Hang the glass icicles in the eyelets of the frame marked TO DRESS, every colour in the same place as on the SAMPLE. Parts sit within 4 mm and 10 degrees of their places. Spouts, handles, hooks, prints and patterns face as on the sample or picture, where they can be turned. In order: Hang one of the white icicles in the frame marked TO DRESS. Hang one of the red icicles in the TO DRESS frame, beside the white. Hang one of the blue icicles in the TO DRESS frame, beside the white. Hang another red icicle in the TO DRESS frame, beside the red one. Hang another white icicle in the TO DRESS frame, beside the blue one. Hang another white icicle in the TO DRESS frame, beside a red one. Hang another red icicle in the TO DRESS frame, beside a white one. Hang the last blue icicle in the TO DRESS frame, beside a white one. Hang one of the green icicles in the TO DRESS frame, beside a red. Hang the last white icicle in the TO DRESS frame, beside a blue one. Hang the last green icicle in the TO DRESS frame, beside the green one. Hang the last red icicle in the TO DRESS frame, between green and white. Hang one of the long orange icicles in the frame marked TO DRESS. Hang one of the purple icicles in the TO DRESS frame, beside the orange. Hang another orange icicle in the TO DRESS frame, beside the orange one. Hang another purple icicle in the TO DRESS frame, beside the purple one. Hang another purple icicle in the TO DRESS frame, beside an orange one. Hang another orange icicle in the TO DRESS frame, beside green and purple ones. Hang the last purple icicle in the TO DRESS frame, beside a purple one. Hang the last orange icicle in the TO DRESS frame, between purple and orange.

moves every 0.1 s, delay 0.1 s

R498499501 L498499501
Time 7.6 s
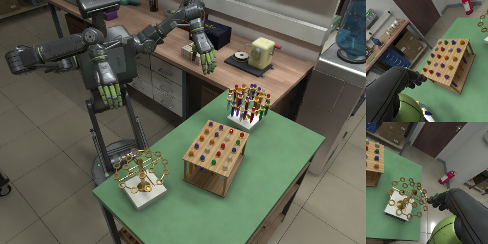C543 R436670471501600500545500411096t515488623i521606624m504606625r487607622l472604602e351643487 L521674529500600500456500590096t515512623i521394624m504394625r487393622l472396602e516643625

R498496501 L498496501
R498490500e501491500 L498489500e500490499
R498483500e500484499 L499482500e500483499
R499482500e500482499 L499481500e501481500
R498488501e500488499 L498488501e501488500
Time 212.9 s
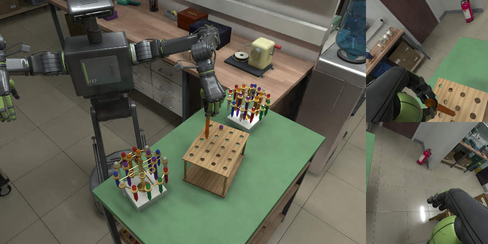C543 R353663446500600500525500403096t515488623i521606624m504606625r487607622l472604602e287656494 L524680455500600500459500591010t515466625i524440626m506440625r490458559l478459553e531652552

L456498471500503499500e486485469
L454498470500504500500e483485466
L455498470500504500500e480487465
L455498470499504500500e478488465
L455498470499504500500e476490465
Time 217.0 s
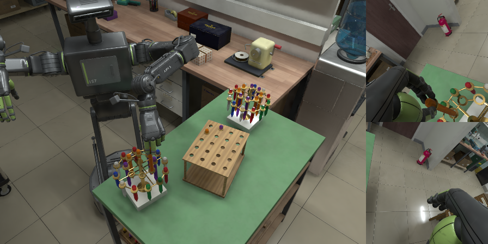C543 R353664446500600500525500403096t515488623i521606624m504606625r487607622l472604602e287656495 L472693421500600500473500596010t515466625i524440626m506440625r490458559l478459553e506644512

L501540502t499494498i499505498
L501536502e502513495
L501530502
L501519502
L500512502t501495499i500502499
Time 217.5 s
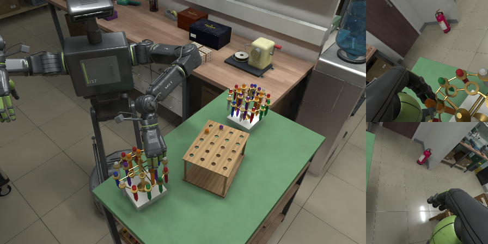C543 R353664446500600500525500403096t515488623i521606624m504606625r487607622l472604602e287656495 L472714421500600500474500596010t513466625i524441625m506440625r490458559l478459553e508652509

L500504502500500499500t500498500i500501500m500501500
Lt500501500i500499500m500499500
L501498501t500503500i500497500m500497500
Lt500505500i500495500m500495500
Lt501506500i500494500m500494500r500501503l500500502
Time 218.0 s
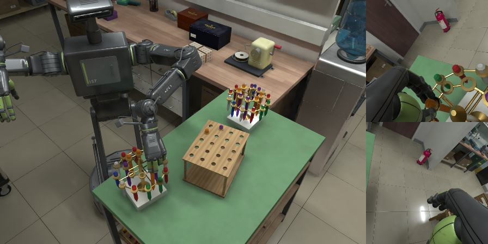C543 R353664446500600500525500403096t515488623i521606624m504606625r487607622l472604602e287656495 L472717421500600500474500596013t513468625i524439625m506439626r490458559l478459553e508653509

Lt501504500i500496500m500497500r500502503l500500503
Lr500502504l500502505
Lt501500500r500501503
Ll501501503
Lr500500502
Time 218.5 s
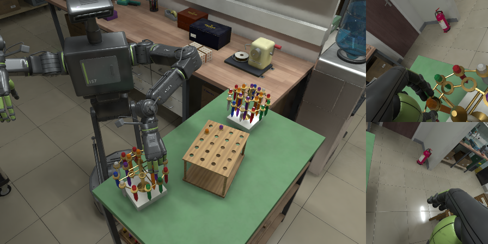C543 R353664446500600500525500403096t515488623i521606624m504606625r487607622l472604602e287656495 L472717421500600500473500596023t514473625i524434625m506434626r490460563l478461558e508653509

hold
Ll500500501
L501498502m500499500r500499501
L501491502
L502484502
L506480506
L511479512500499500500
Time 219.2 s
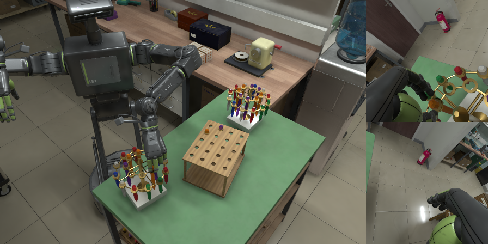C543 R353664446500600500525500403096t515488623i521606624m504606625r487607622l472604602e287656495 L473714421500600500473500596023t515472625i524434625m506434626r490460566l479461560e508652509

L521486520500498501500e515493520
L531494527500497501500e521496527
L537499533500496500500
L541499537500495500500
L542499537500495500500
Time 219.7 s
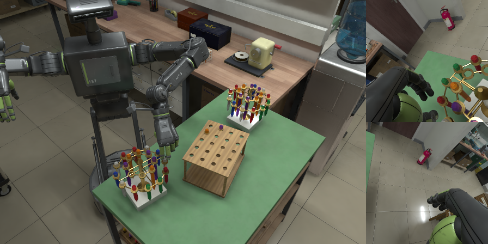C543 R353664446501600500525500403096t515488623i521606624m504606625r487607622l472604602e287656495 L485708432500600500469500595024t515472625i524434625m506434626r490460566l479461560e518650522

L542500537501495500500
L541500537501495500500e520511541
L541500537500495500500e517511543
L541499537500496500500e515515544
L541500537501496500500e512518542
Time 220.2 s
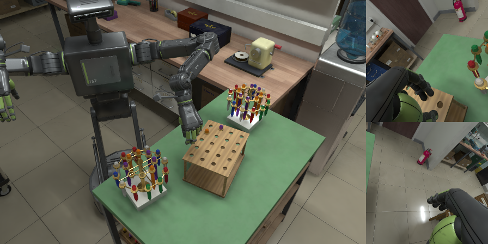C543 R353663446500600500525500403096t515488623i521606624m504606625r487607622l472604602e287656495 L508708451500600500460500592024t515472625i524434625m506434626r490460566l479461560e531656545

L541499537501495500500
L540500537500495500500
L540504536500495500500
L539510535500496500500
L536517532500496500500
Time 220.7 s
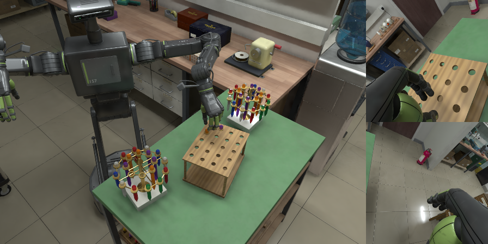C543 R353663446500600500525500403096t515488623i521606624m504606625r487607622l472604602e287656494 L531709471500600500452500588024t515472625i524434625m506434626r490460566l479461560e536668568

L530523527501496500500
L521520519
L512513512500498499500
L505505506
hold
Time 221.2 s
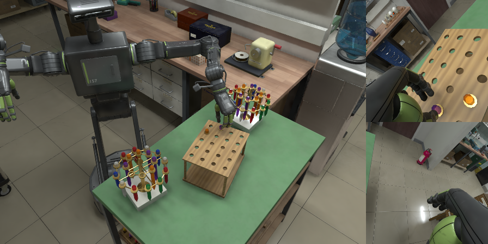C543 R353663446500600500525500403096t515488623i521606624m504606625r487607622l472604602e288656494 L546719483500600500447500585024t515472625i524434625m506434626r490460566l479461560e535678581

hold
hold
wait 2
L498498500
hold
hold
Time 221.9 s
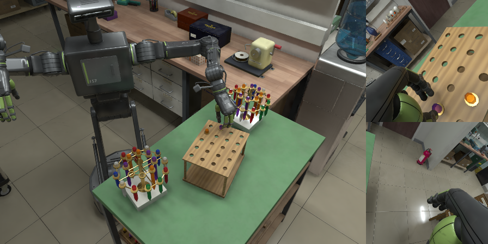C543 R353663446500600500525500403096t515488623i521606624m504606625r487607622l472604602e288656494 L546719483500600500447500585024t515472625i524434625m506434626r490460566l479461560e535679581

hold
L499503502
L499507503
L499511503
L500512502t500493500i500505500m500505500
L500510502
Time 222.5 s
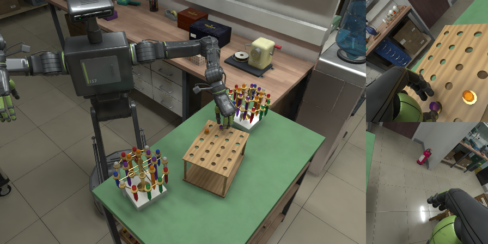C543 R353663446500600500525500403096t515488623i521606624m504606625r487607622l472604602e288656494 L546722484500600500447500585024t515472625i524434625m506434626r490460566l479461560e535679581

L499506502t500493500i500505500m500506500
L499502501t500493499i500505500m500506500
Lt500499499i500503500m500506500
Lt501495498i499502499m500502498l500500499
Lt501492498i499502499m500502498r500500497l500500497
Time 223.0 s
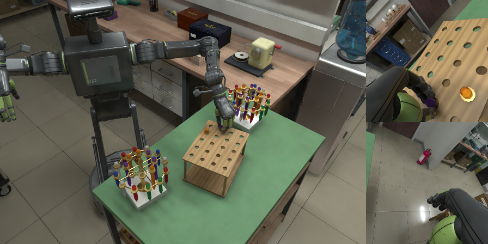C543 R353663446500600500525500403096t515488623i521606624m504606625r487607622l472604602e288656494 L546726484500600500447500585011t514466625i524440626m506440627r490460566l479461560e534680582

Lt501491498m500501498
Lr500500497
L499498501t501494498r500500497l501499498
L499492501
L499482501m500504498r500500497l500499498
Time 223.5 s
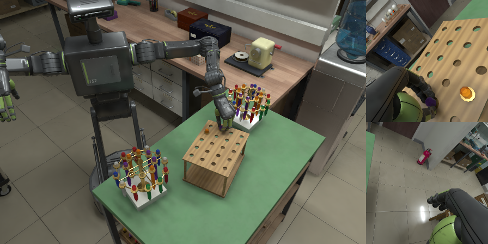C543 R353663446500600500525500403096t515488623i521606624m504606625r487607622l472604602e288656494 L546726484500600500447500585011t515465625i524439626m506439626r490460562l479460557e534680582

L499467501
L499454501t500496499i499504499m500501500r500499498l500500499
L499448501r500499500
L498446501t500495499i499505498
L497445500t501494499r500499500
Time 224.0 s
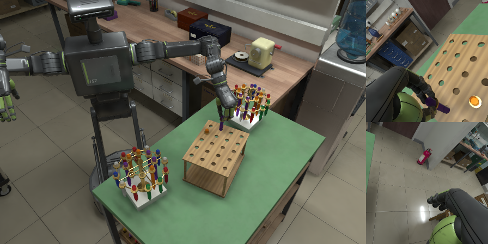C543 R353663446500600500525500403096t515488623i521606624m504606625r487607622l472604602e288656494 L546708484500600500447500585010t515465624i524438626m506441625r490459559l479459554e535677580

L496445498500501500500l500500499
L491447495e500474482
L485451491500502500500
L478460486500503500500
L472472481500503500500
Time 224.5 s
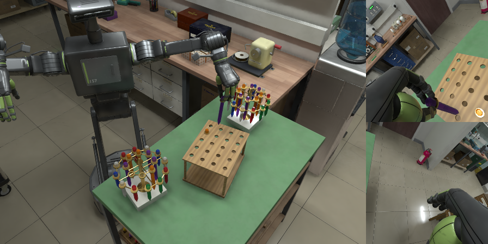C543 R353663446500600500525500403096t515488623i521606624m504606625r487607622l472604602e288656494 L542680482500600500448500586010t514465625i524439625m506441625r490458559l478459554e535666571

L466484475500504500500
L461493472500504500500
L458497470500504500500e492478474
L457498469500505500500e490477472
L456498469499505500500e489480470
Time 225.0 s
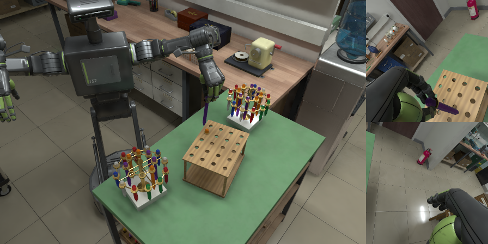C543 R353664446500600500525500403096t515488623i521606624m504606625r487607622l472604602e288656494 L524672468500600501455500589010t514465625i524439625m506441625r490458559l478459554e532653558

L456499469499505500500e487482468
L457499469500505500500e485483466
L458498469500505500500e482484465
L457498469499505500500e480485465
L457498469499505500500e478487465
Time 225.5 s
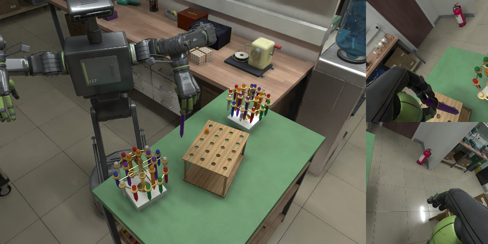C543 R353663446500600500525500403096t515488623i521606624m504606625r487607622l472604602e287656494 L500672450500600501463499593010t514465625i524439625m506441625r490458559l478459554e524643540

L458498469499505500500e475489464
L458499469500505500500e473492464
L458499469500505500500e471493465
L458497469499505500500e468494466
L460498471499504500500e468498468
